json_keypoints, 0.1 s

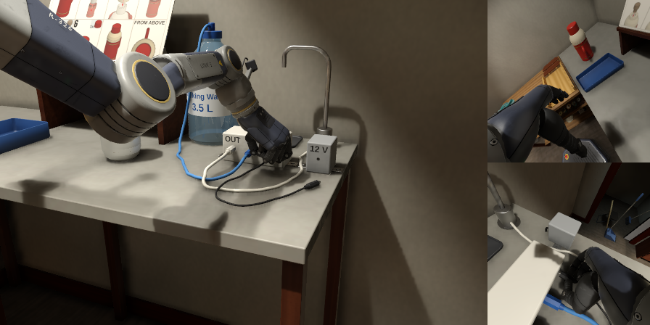R 600 -570 24, 37 8 -93, -28 -94 -19, 0, tips 17 35 105, 18 57 108, 7 45 63, -10 43 56, -22 41 51. L 480 -64 313, 2 -3 -100, -35 -93 3, 96, tips 15 12 123, 21 -106 124, 4 -106 125, -13 -107 122, -28 -104 102. Camera -266 -561 331, 94 5 -34, 5 -100 0
{"right": {"points": [555.5, -579.9, 135.0, 602.6, -560.7, 25.9, 596.9, -579.8, 21.9], "thumb": [16.7, 35.3, 105.4], "index": [18.4, 56.7, 107.9], "middle": [6.6, 44.5, 63.4], "ring": [-10.3, 42.5, 56.3], "little": [-21.8, 41.4, 51.0]}, "left": {"points": [478.2, -59.7, 433.2, 459.7, -118.0, 314.8, 500.8, -9.6, 311.9], "thumb": [15.0, 12.0, 123.1], "index": [21.1, -105.7, 124.2], "middle": [4.0, -106.2, 125.3], "ring": [-12.6, -106.9, 121.5], "little": [-28.2, -104.4, 102.2]}}

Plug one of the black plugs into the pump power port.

{"right": {"points": [564.2, -578.8, 138.5, 611.8, -559.7, 29.5, 606.2, -578.6, 25.6], "thumb": [20.0, 51.5, 95.9], "index": [22.4, 39.1, 96.3], "middle": [6.6, 44.5, 63.3], "ring": [-10.7, 42.1, 56.1], "little": [-21.3, 41.4, 50.9]}, "left": {"points": [478.9, -59.9, 433.0, 460.3, -118.1, 314.6, 501.3, -9.7, 311.6]}}
